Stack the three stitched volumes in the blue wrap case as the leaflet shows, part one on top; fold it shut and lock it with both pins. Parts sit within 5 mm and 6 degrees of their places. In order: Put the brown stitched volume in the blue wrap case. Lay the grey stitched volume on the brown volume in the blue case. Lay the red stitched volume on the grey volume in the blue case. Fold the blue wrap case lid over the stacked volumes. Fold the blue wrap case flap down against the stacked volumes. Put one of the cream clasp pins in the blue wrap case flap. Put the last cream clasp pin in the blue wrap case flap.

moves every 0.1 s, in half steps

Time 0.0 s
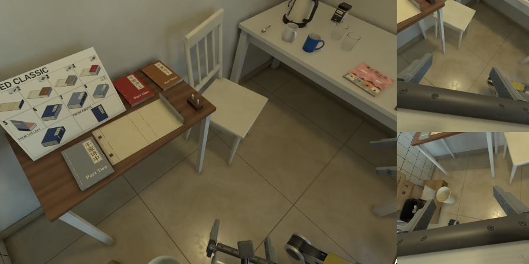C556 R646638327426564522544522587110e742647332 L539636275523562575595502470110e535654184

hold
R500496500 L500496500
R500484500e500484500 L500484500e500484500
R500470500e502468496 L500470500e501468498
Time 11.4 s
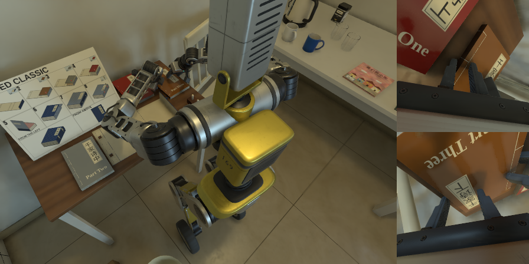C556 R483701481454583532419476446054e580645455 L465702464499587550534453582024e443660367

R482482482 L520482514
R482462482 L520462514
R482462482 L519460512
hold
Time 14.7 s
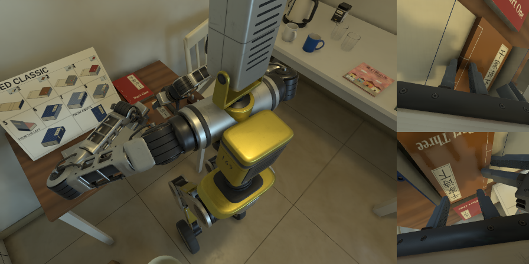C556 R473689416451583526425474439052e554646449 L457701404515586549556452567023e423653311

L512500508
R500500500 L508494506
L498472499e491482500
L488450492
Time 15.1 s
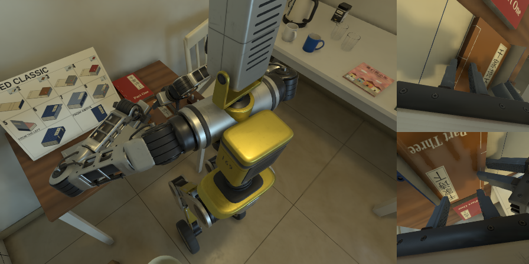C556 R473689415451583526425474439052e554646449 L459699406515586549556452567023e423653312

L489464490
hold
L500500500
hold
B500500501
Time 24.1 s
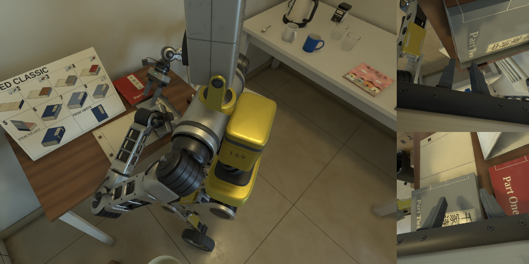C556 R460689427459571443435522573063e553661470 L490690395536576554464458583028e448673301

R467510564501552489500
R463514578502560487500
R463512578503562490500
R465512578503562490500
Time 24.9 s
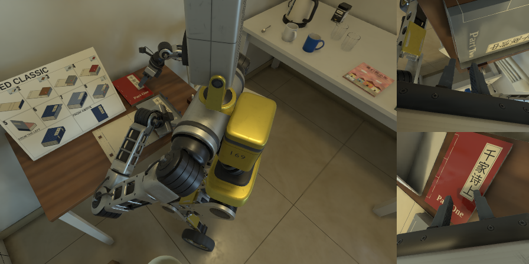C556 R446694457442580488513524596040e548662469 L490690395536576554464458583028e448673301

R472510573501558489500
R484506544501536494500
R495502513
hold
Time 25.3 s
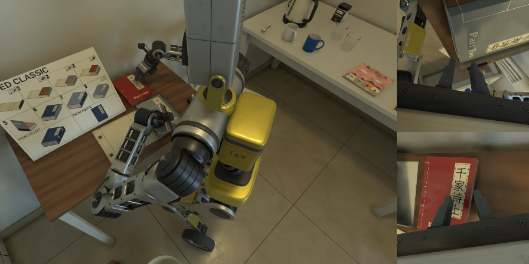C556 R442696469446584508546521586040e542664468 L490690395536576554464458583028e448673301

R500500500
R500502500500500500500
R500514500
R500524500
R500530500
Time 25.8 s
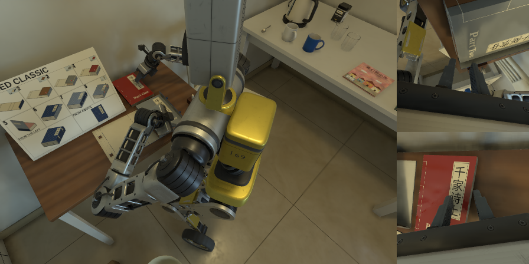C556 R441699469446584508546521586040e542665467 L490690395536576554464458583028e448673301

R504530502501500498500
R513518509
R524510519
R531510527
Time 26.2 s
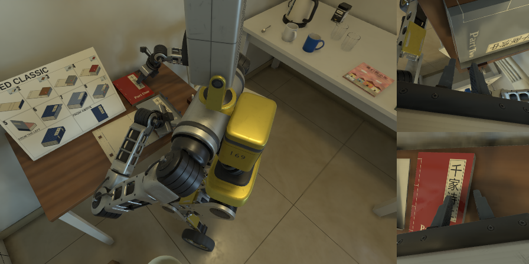C556 R444702470446584508546521586041e545665468 L490690395536576554464458583028e448673301

R530510529
R531510527
R533510528e529490504
R533510528
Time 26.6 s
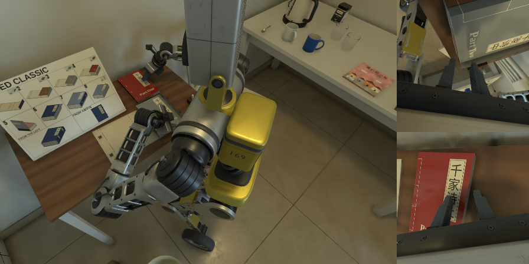C556 R449702476445583508546522586041e551662469 L490690395536576554464458583028e448673301

R529506526
R520484519
R509464509
R501464503
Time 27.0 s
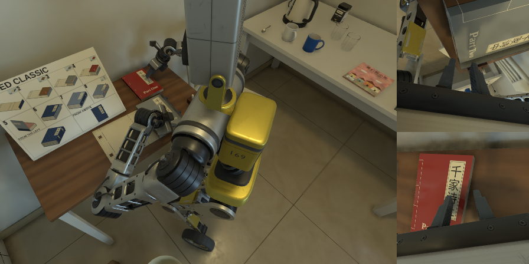C556 R453698480447584508546521586040e555658471 L490690395536576554464458583028e448673301

hold
hold
hold
B496500498
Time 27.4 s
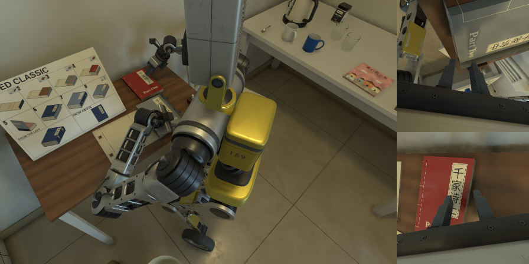C556 R454696480447584508546520586040e554658471 L490690395537576554464458583028e448673301

B484500494
B468500489
B455501485
B450501483
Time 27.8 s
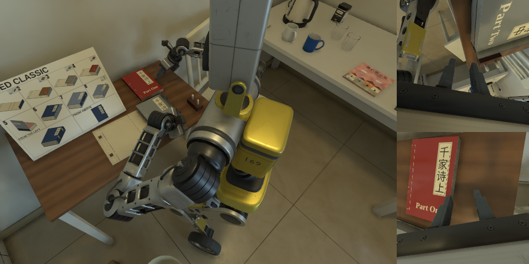C556 R468696477447584510549520585040e569658466 L503690391538576553467458584028e457673299

B453501484
B464500488
B480500493
B495500494
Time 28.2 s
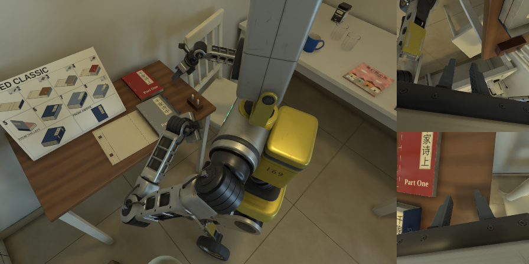C556 R489696473447584512552521583040e588658458 L520690386540576551470458586028e470673296

B502500484
R498502499 B502500468
R502500501 L502500501500502500500 B500500453
B499500442
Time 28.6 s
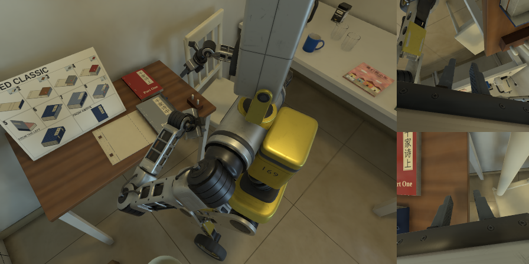C556 R502696480449584518560520577040e598658456 L524690390546576546480458589028e466673304

R504500502 B500500435
B500500432
B500500435
B499500443
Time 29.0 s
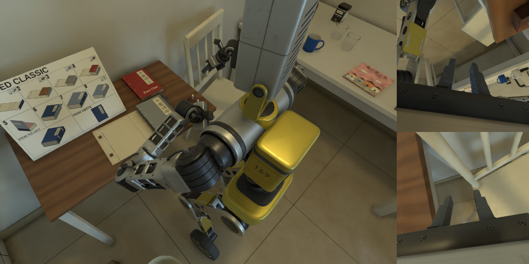C556 R529696488453584526573521565040e621657446 L534690396553576537496458591028e461673323

B500500454
R498500499 B500500468
B500500485
R496500500
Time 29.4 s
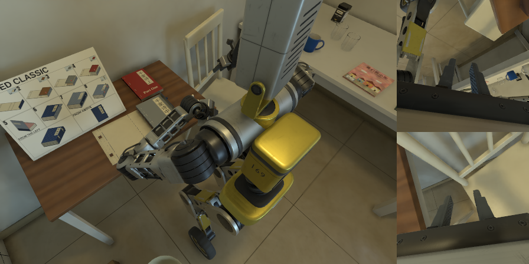C556 R544696491456584531579521557040e631657439 L540690398557576532505458591028e460673333

hold
hold
hold
R462498494499500502488 L455492527505502516517
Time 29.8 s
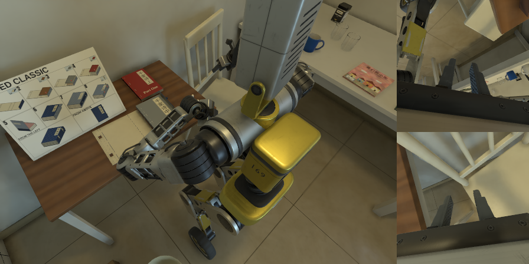C556 R543696491456584531579520557037e630658439 L539690399556577532506458591028e460673333

R423498488497500505500 L408486552511504532500
R404500485496500507500 L388486562514504539500
R406498486496500507500 L389488560514504539500
R406496486497500505500 L390488563514506539500
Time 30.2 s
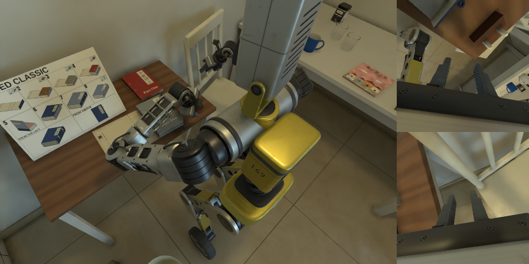C556 R525696488452583529578525557028e615665442 L518687410537585538520453586045e453663337

R404498485499500506500 L390492563514506539500
R404498485498500508500 L388496562515504537500
R406496486496500507500 L388498562515504537500e480462503
R406496486496500507500 L390500563515506537500
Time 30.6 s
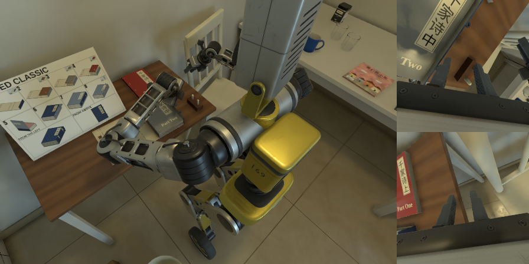C556 R501695484448581527577531556028e597669443 L491686426511587547539452579045e449654339

R406498486498500508500 L390504561515506537500
R407498484499500506500 L392508562513506536500
R409496485497500505500 L392510562513506536500
R411496486496500507500 L394512563514506534500
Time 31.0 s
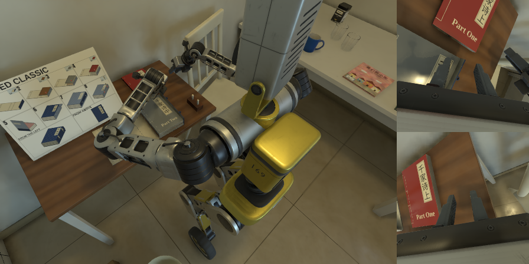C556 R484695482445579525575535556028e579668442 L470687437493584554553457573045e447650341

R412498487498500508500 L394516563512506533500
R417498487499500506500 L396518564512506533500
R419498488497500505500 L398520565513506531500e511492530
R419496488497500505500 L399522565512506529500
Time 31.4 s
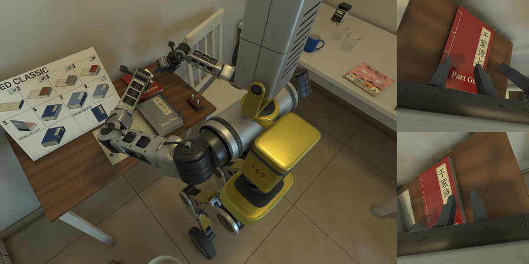C556 R463694478441577523573540555028e563664439 L444691453475574563567466566045e449648346

R427496490499500506500 L405520559511504528500
R456498493 L443514536507502517500
R486500497 L482504513504502506500
L501500503
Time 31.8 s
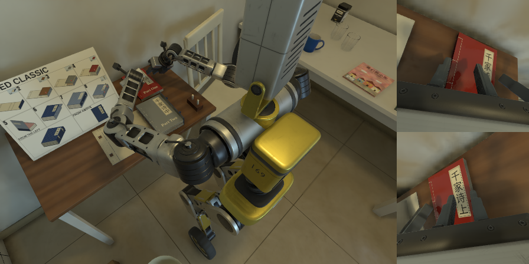C556 R455694477439576523572541555028e554660436 L433693459469568566572471563045e452648351

L503502499
hold
hold
R500520500497502501500 L502522501
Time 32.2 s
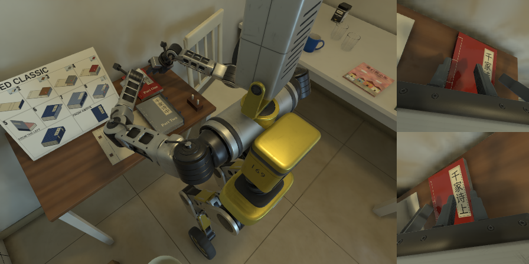C556 R455694477439576523572542555028e554660436 L433694459469568566572471563045e452648351

R498538499 L504540502499498497500
R493540496 L509540505
R490526493 L512526508500500500500
R486512488 L514514512
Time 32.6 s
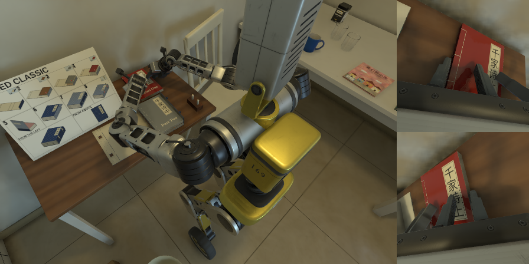C556 R454701476439576523573542554028e553661434 L434701460468569566571471564045e455651353

R483502485 L520504514
R481482484 L521482515
R483462485 L520464514
R485460486 L520462514
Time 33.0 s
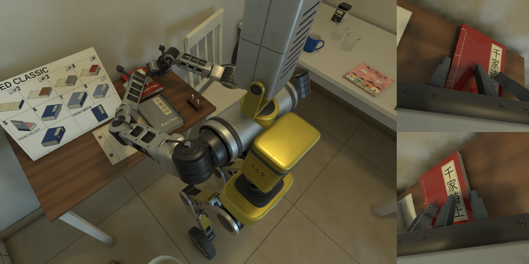C556 R453697476441577525574540554030e552660434 L434697461467569564570473566047e455650354

hold
R485492486
hold
hold
hold
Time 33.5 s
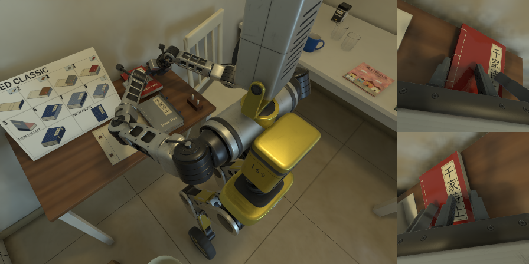C556 R453697476441577525574540554030e552659435 L434697461467569564570474566047e455649354

R489458456497494505500 L525458486505508496500
R492426427497490505500e513516497 L529426456505512496500
R503422405497490505500 L540422435506514496500
R513442399495490506500 L551442427505514496500e455484421
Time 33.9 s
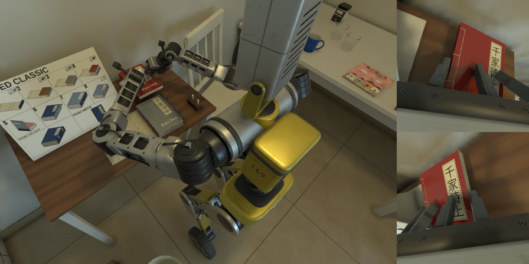C556 R456685464440577523572540557030e555662435 L437685448469569565574474562047e447646343

R523464393495490506500 L560462423505514494500e463490418
R530478388497490505500 L566478419505516494500e472494418
R533492387497488505500 L569494416505516496500
R533502387495488504500 L569502416505514496500
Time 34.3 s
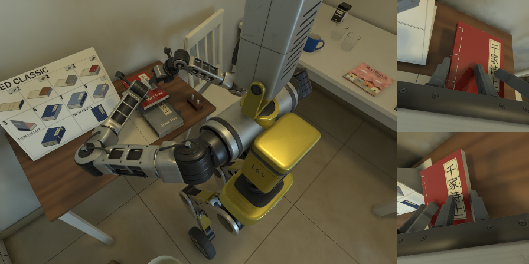C556 R464682446439577520570540560030e563670433 L445682431473569567577474558047e440645325

R533510387495490504500 L569510416504514493500
R531516386495490506500 L567516417504516493500
R527520386495490506500e528526485 L565520416505516494500
R521524392495490506500e522518489 L560524423505514494500
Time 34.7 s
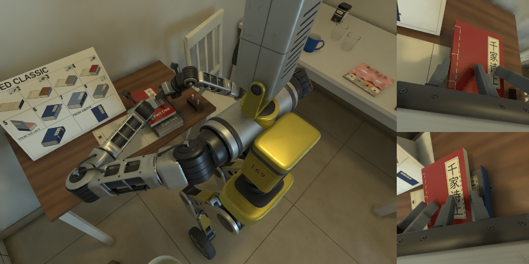C556 R474687423438577518567539563031e569677430 L456687408478569568581474553048e440646306

R509530424 L546530454505512494500
R499534459 L530534489
R496522482 L519522503
R500506491 L512506504
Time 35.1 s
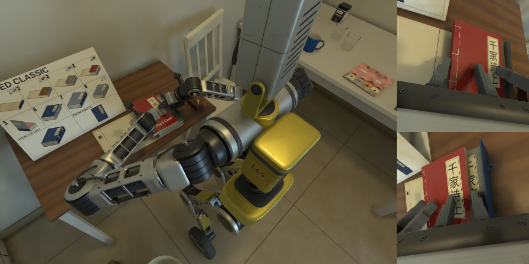C556 R476693418438577516566540564030e574680428 L458692402480569569582474550046e441647298

R504498497 L506500501
R505494503 L501500498503504495500
R505478503
R504460502 L503500499
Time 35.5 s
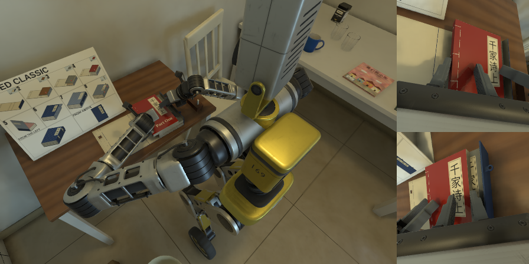C556 R477689418436575514564542564028e575680429 L458692402482568571583471548045e441646297

R502446501 L517498511e498504517
R500442500 L529498522e498510535
R500464500 L525498522
R499486502 L514500512
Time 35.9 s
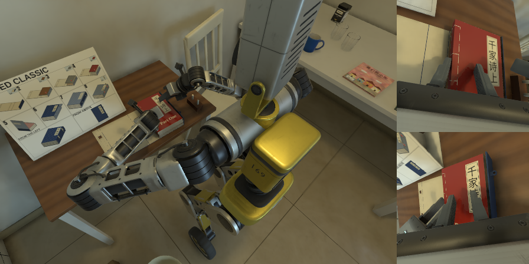C556 R478680418436575514564543564028e571676431 L463692406483568571583471548045e441648302

L510500507
R500500500 L508496506
L498472499
L492450494
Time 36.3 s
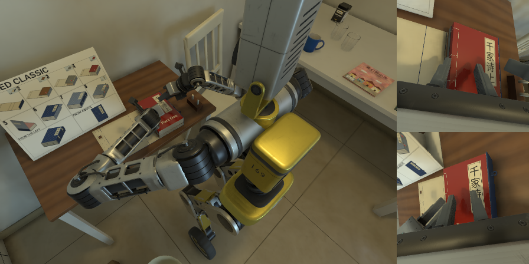C556 R477680418436575514564543564028e571676431 L463690406483569571583471548045e441648303

L490462493
hold
L498498499
hold
R498500499500498500540 L494502495498500499540
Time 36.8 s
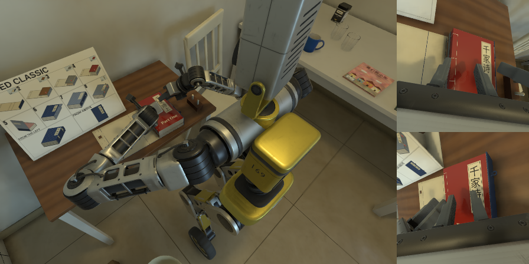C556 R478680418436575514564543564028e571676431 L462685405483568571583471548045e440645301

R493504492496494503540 L462518474484498496540
R488506485493488505529 L425534448469498495540
R485508481493486505500 L412540435462498494515
R486506479495486506500 L411538432462498494500e498464470
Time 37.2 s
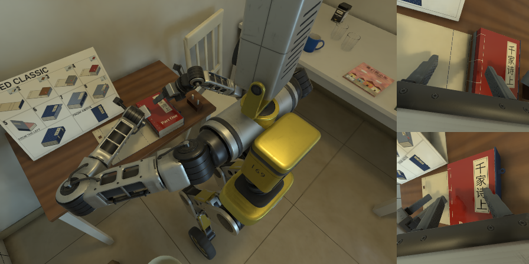C556 R475681415433574506558547567075e572677430 L449691396484581557581478554090e440640295

R484508478495486506500 L411538432462498494500e498472481
R484508478492486507500 L409538431462498494500e499482488
R484508478492484507500 L411538432461498493500e497490501
R487506482493486505500 L417534438464498495500
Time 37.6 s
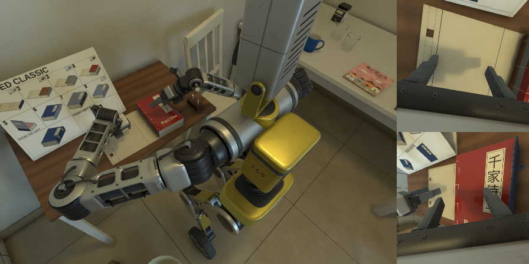C556 R472683411429570495548553570075e572678429 L430699381488594531580490560090e439635293

R492504489496492503500 L450520461477498497500
R497500496 L483508485
hold
hold
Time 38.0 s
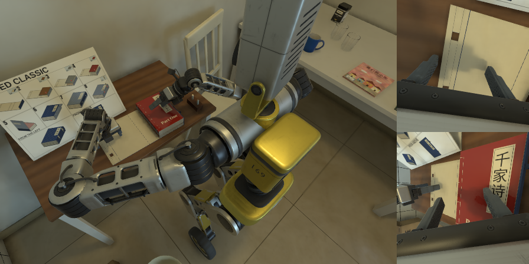C556 R471683409429569491544555571075e572678429 L423702376489597521579495561090e439635294

R500516500 L500512504502502501500
R500528500 L501524507
R500522500 L507518508
R503514499501500498500 L512504511
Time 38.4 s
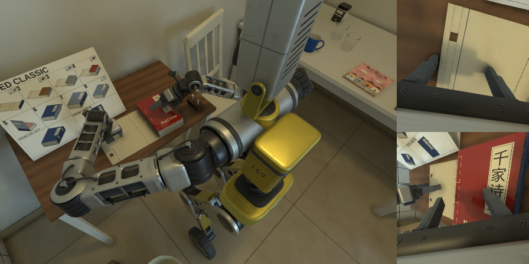C556 R471685409428569491544555571074e574679429 L423705376489597522579496561090e439636295

L512504511
L509502509500502500500
L509494509495500506500
L507486508491496513500
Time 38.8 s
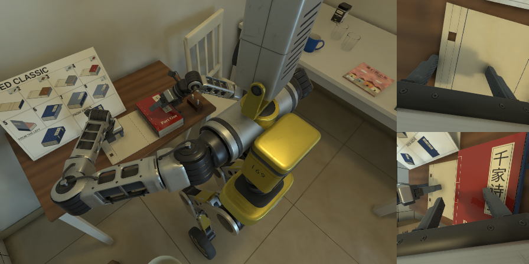C556 R471686409428569492544554572074e574679429 L424704377485597519579500561091e439636296

L508484511
L509484509
L502488501509506487500
L496490494519510476503
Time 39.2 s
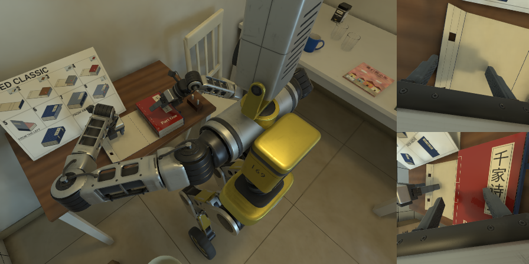C556 R471686409428569492544554572074e574679429 L424701377484597518579502561090e438636297

L491494491529510479500
L490496488533508488485
L490500488534508490500
L492504489533510492482
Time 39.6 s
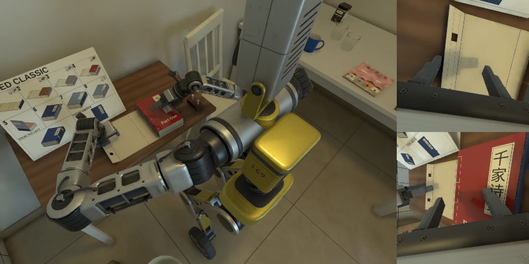C556 R471686409428569492544554572074e574679429 L423700375497591540582479553079e442634285

L491504491532512494500
L494504490532512494490
L493504492531510496500
L494504495528506498487
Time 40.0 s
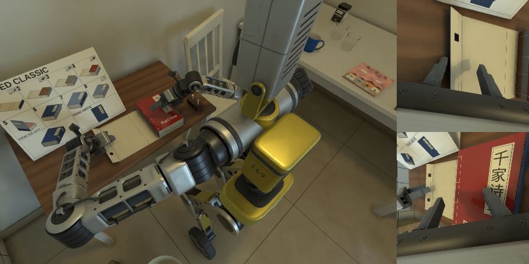C556 R471686409428569492544554572074e574679429 L421701373505579561585464540057e445632277

L495502497519494498500
L496500500512482495500
L498500504509478491500
L498502504509476491500
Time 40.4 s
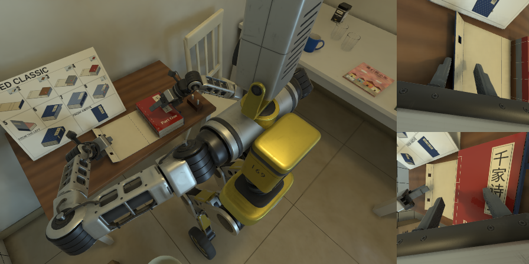C556 R471686409428569492544554572074e574679429 L420701373500571570579457543044e446632274

L496502503507474490500
L498502504507478490476
L499502502504486493500
L498500499
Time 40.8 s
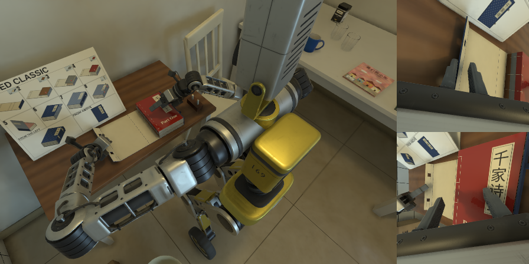C556 R471686409428569492544554572074e574679429 L419701373493568573570451552021e447631273

hold
hold
hold
L500500500500500500480
hold
